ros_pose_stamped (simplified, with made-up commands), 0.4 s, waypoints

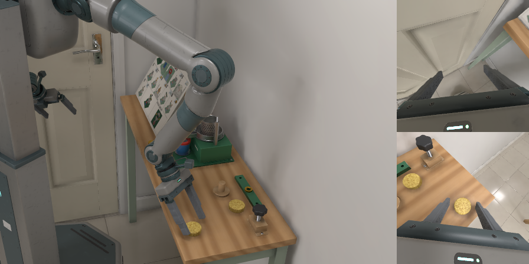R 75 -643 34, 4 -53 -85, -100 -7 0, 80. L 317 284 -11, 58 6 -81, 47 -84 27, 128. Base. Camera -864 -1281 1059, 71 48 -52, 59 -81 5
right_pose: {position: {x: 0.0749, y: -0.6435, z: 0.0339}, orientation: {x: 0.702, y: -0.656, z: 0.202, w: 0.190}}
right_gripper: {position: 0.0805}
left_pose: {position: {x: 0.3168, y: 0.2836, z: -0.0114}, orientation: {x: 0.912, y: 0.274, z: 0.300, w: 0.057}}
left_gripper: {position: 0.1280}
base: {forward: 0.0000, left: 0.0000, turn_left: 0.000}

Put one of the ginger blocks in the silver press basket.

right_pose: {position: {x: 0.0750, y: -0.6462, z: 0.0245}, orientation: {x: 0.706, y: -0.651, z: 0.205, w: 0.189}}
left_pose: {position: {x: 0.3167, y: 0.2843, z: -0.0118}, orientation: {x: 0.911, y: 0.274, z: 0.304, w: 0.053}}
base: {forward: 0.0004, left: 0.0004, turn_left: 0.000}
